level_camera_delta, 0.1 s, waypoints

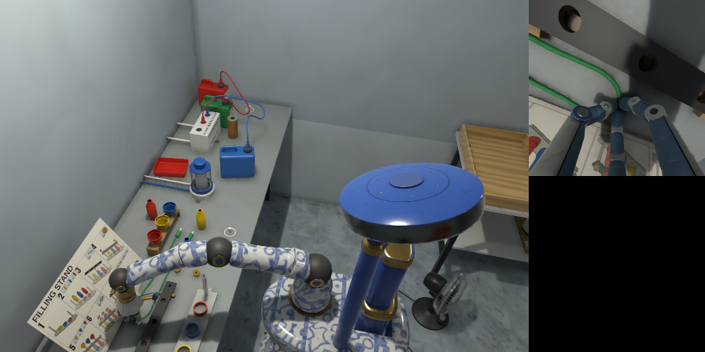R -425 1399 745, -1 100 2, -27 1 -96, 6, tips 0 -8 148, 11 6 148, -11 6 148. Base. Camera 1415, 2 68 74, 100 -3 0

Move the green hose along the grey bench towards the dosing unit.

R500500500500500500494t500514493i483491490m517490489 B500500500
